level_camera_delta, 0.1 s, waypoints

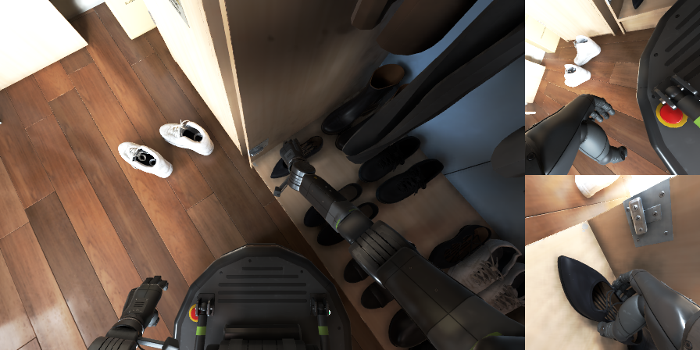R 129 842 277, 44 86 25, -60 7 79, 55, tips 16 8 124, 21 79 125, 4 77 126, -13 72 122, -28 73 109. L -287 701 -200, -12 94 -33, -1 -33 -94, 63, tips 15 -8 124, 21 -86 125, 4 -86 125, -13 -86 122, -27 -88 110. Base. Head 0 46. Camera 870, 0 97 23, 100 0 0

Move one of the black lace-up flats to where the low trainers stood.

R501499500500500500503t500499500i500503500m500504500r500504500l500504500 L500500500500500500501t500500500i500500500m500501500l499499500 B499500500 E500497
